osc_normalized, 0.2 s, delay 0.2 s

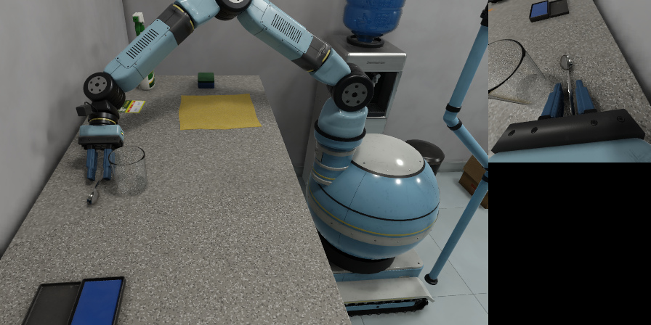R 912 374 20, 0 79 -61, 100 0 0, 26. Camera 645 1060 526, -10 -81 -57, -99 10 4

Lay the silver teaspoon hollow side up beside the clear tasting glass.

[-0.002, -0.017, 0.051, 0.000, 0.000, 0.000, 0.45]
